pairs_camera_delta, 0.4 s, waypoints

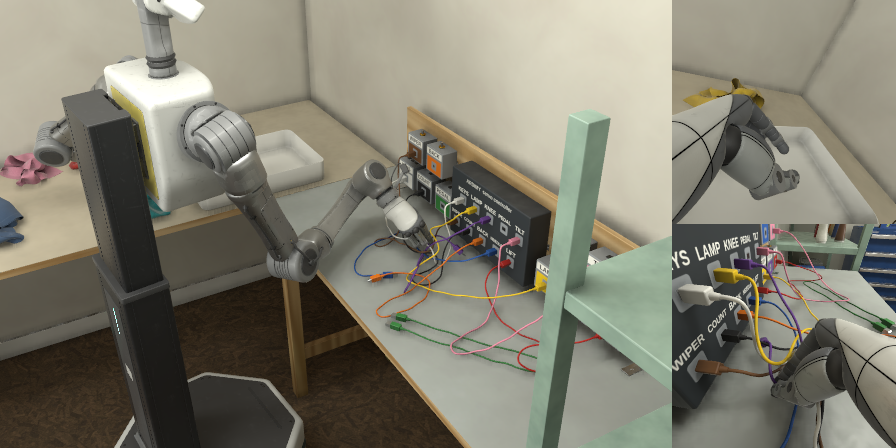R 249 44 1984, 54 62 57, 31 48 -82, 0, tips 17 44 135, 19 55 136, 7 47 76, -11 44 68. L -323 -283 2306, 84 26 47, 31 48 -82, 13, tips 15 -30 134, 16 -71 135, 7 -47 80, -11 -43 71. Base. Camera 1916, -4 -86 -52

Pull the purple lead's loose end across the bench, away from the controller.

R: position x=-16 y=-21 z=+17 rotation rx=-0.1 ry=-2.1 rz=-1.3 grip=+1 thumb thumb_x=+3 thumb_y=+23 thumb_z=-9 index index_x=+3 index_y=-22 index_z=-9 middle middle_x=+0 middle_y=+0 middle_z=-5 ring ring_x=+0 ring_y=+1 ring_z=-5 | L: position x=+0 y=+0 z=+0 grip=+1 thumb thumb_x=+0 thumb_y=+0 thumb_z=+0 index index_x=+0 index_y=+1 index_z=+0 middle middle_x=-1 middle_y=+0 middle_z=+0 ring ring_x=+0 ring_y=+0 ring_z=-1 | base forward=+0 left=+0 turn_left=+0.0
